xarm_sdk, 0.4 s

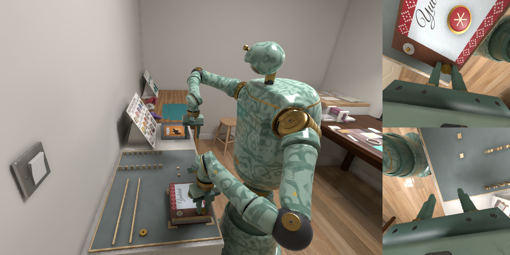R 358 -173 971, 1 0 -100, 100 1 1, 54. L 362 236 868, 0 0 -100, -95 -30 0, 25. Base. Camera 504 763 1462, -13 -90 -42, -99 13 5
right.set_servo_cartesian([357.9, -173.0, 970.9, 179.7, 0.0, 90.3])
right.set_gripper_position(419)
left.set_servo_cartesian([362.0, 236.1, 868.2, 180.0, 0.0, -72.6])
left.set_gripper_position(190)
base.move(0.0, 0.0, 0.0)

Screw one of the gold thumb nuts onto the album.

right.set_servo_cartesian([358.3, -172.9, 970.9, 179.7, 0.0, 90.3])
left.set_servo_cartesian([362.9, 236.8, 867.7, 179.9, -0.1, -127.6])
left.set_gripper_position(0)
base.move(0.1, 0.1, 0.0)
